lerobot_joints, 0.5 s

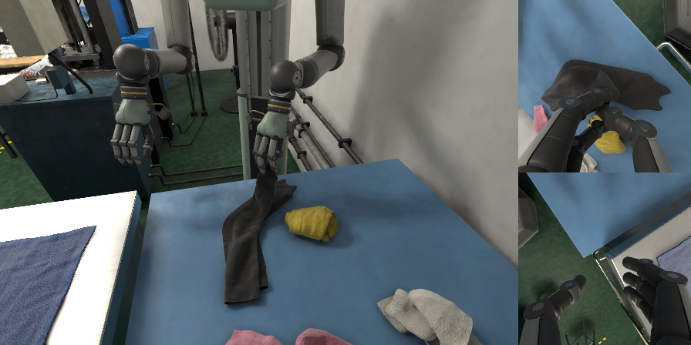R joints 1 2 -14 110 -9 -88 15, 525 -126 981, 37 6 -93, 92 14 37, 50, tips 0 -35 145, 23 32 146, 0 33 147, -23 33 146. L joints -23 6 -5 124 -13 -75 2, 416 199 945, 42 -4 -91, -85 33 -41, 0, tips 0 -3 140, 23 8 141, 0 -16 149, -23 11 141. Torso joints 936. Base. Camera 959 381 1378, -73 -28 -62, -34 94 -2
{"right_j1.pos": 0.8, "right_j2.pos": 2.0, "right_j3.pos": -14.2, "right_j4.pos": 110.0, "right_j5.pos": -8.8, "right_j6.pos": -88.4, "right_j7.pos": 14.5, "right_grip.pos": 39, "right_thumb_x.pos": 0.0, "right_thumb_y.pos": -34.5, "right_thumb_z.pos": 145.3, "right_index_x.pos": 23.0, "right_index_y.pos": 32.3, "right_index_z.pos": 146.3, "right_middle_x.pos": 0.0, "right_middle_y.pos": 32.8, "right_middle_z.pos": 146.6, "right_ring_x.pos": -23.0, "right_ring_y.pos": 33.3, "right_ring_z.pos": 146.4, "left_j1.pos": -22.7, "left_j2.pos": 6.5, "left_j3.pos": -4.7, "left_j4.pos": 124.2, "left_j5.pos": -13.5, "left_j6.pos": -75.5, "left_j7.pos": 1.6, "left_grip.pos": 0, "left_thumb_x.pos": 0.0, "left_thumb_y.pos": -3.1, "left_thumb_z.pos": 139.9, "left_index_x.pos": 23.0, "left_index_y.pos": 8.2, "left_index_z.pos": 141.0, "left_middle_x.pos": 0.0, "left_middle_y.pos": -15.9, "left_middle_z.pos": 149.3, "left_ring_x.pos": -23.0, "left_ring_y.pos": 10.8, "left_ring_z.pos": 141.0, "t1.pos": 936.3, "forward.pos": 0.0, "left.pos": 0.0, "turn_left.pos": 0.0}

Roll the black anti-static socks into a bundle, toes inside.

{"right_j1.pos": 0.8, "right_j2.pos": 2.1, "right_j3.pos": -14.3, "right_j4.pos": 110.0, "right_j5.pos": -8.8, "right_j6.pos": -88.4, "right_j7.pos": 14.6, "right_grip.pos": 40, "right_thumb_x.pos": 0.0, "right_thumb_y.pos": -35.0, "right_thumb_z.pos": 145.0, "right_index_x.pos": 23.0, "right_index_y.pos": 33.0, "right_index_z.pos": 146.2, "right_middle_x.pos": 0.0, "right_middle_y.pos": 33.0, "right_middle_z.pos": 146.4, "right_ring_x.pos": -23.0, "right_ring_y.pos": 33.4, "right_ring_z.pos": 146.3, "left_j1.pos": -23.4, "left_j2.pos": 6.8, "left_j3.pos": -3.6, "left_j4.pos": 122.2, "left_j5.pos": -14.9, "left_j6.pos": -75.2, "left_j7.pos": 0.2, "left_grip.pos": 0, "left_thumb_x.pos": 0.0, "left_thumb_y.pos": -14.9, "left_thumb_z.pos": 132.1, "left_index_x.pos": 23.0, "left_index_y.pos": 8.3, "left_index_z.pos": 141.0, "left_middle_x.pos": 0.0, "left_middle_y.pos": 6.7, "left_middle_z.pos": 140.3, "left_ring_x.pos": -23.0, "left_ring_y.pos": 10.9, "left_ring_z.pos": 141.0, "t1.pos": 936.3, "forward.pos": 0.0, "left.pos": 0.0, "turn_left.pos": 0.0}
